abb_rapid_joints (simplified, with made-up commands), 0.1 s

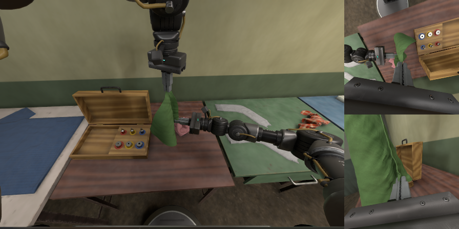R joints 61 42 -89 106 2 11 -117, 537 -26 183, 26 96 -8, 97 -26 0, 2. L joints 137 -3 -115 82 -70 51 147, 501 16 403, 0 0 -100, 45 89 0, 2. Torso joints 754. Base. Head 0 45. Camera 132 0 632, 71 0 -71, 0 -100 0
T_ROB_R: MoveAbsJ [61.3,42.0,-89.3,105.7,2.3,10.5,-116.7], v10, fine, tool0;
T_ROB_R: g_MoveTo 1.9;
T_ROB_L: MoveAbsJ [137.5,-2.6,-115.4,82.4,-69.9,50.6,146.5], v10, fine, tool0;
T_ROB_L: g_MoveTo 1.8;
Set_torso [753.7];
Set_base [0.0,0.0,0.0];
Set_head [0.0,44.9];

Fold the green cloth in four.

T_ROB_R: MoveAbsJ [62.4,42.6,-89.8,106.2,1.5,10.4,-116.4], v50, fine, tool0;
T_ROB_R: g_MoveTo 0.0;
T_ROB_L: MoveAbsJ [137.4,-2.5,-115.5,82.7,-69.7,50.4,146.0], v20, fine, tool0;
T_ROB_L: g_MoveTo 0.0;
Set_base [0.1,0.0,0.0];
Set_head [0.1,45.0];
